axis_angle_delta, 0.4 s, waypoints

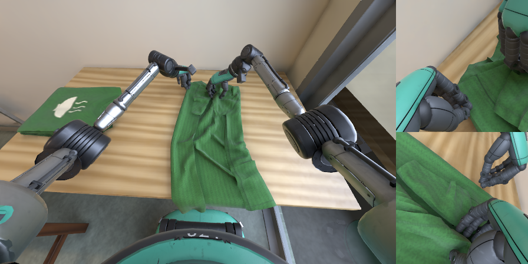R 663 -57 822, 4 -1 -100, 24 97 0, 29, tips 15 27 124, 21 71 125, 4 71 125, -12 67 122, -28 69 109. L 697 90 843, 10 -7 -99, -94 31 -12, 0, tips 14 -45 123, 22 -52 126, 4 -51 124, -13 -51 122, -28 -53 109. Base. Head 3 46. Camera 149 4 1248, 57 4 -82, 5 -100 -1

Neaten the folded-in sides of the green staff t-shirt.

right position: 0.0 0.0 0.0; rotation: 0.56 -0.58 -0.59 0.9; thumb: 0.0 0.0 0.0; index: 0.0 -0.1 -0.1; middle: 0.0 -0.1 0.0; ring: 0.0 -0.1 0.0; little: 0.0 -0.2 0.0
left position: 0.6 -0.3 -1.6; rotation: 0.01 -0.69 0.72 1.3; gripper: 0.1; thumb: 0.2 -0.8 -0.4; index: -0.1 0.8 -0.3; middle: 0.0 0.1 0.0; ring: 0.0 0.2 0.0; little: 0.0 0.2 0.0
base: 0.0 0.0 0.0
